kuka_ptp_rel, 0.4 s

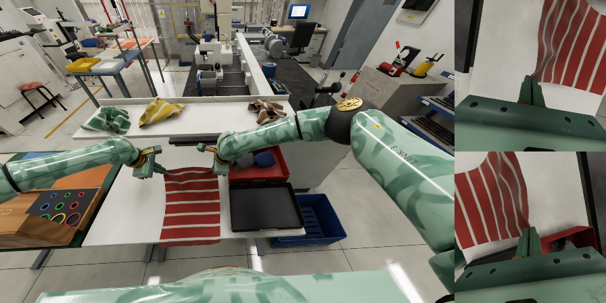R joints 89 9 -120 84 85 -45 9, 492 30 161, 26 30 -92, 97 -5 25, 2. L joints 69 54 -91 94 92 -56 -34, 497 254 156, 26 -30 -92, -96 -4 -26, 2. Torso joints 452. Base. Head -3 48. Camera 112 -4 688, 67 -3 -74, -5 -100 0

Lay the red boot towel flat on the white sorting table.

R: PTP_REL {A1 -1.30, A2 -0.95, A3 -0.47, A4 -2.79, A5 -1.60, A6 1.27, A7 -0.84}
R: GRIP(0.0)
L: PTP_REL {A1 -1.06, A2 -1.43, A3 0.23, A4 -2.81, A5 -0.85, A6 2.07, A7 -2.30}
L: GRIP(0.0)
SET_torso({t1 -1.5})
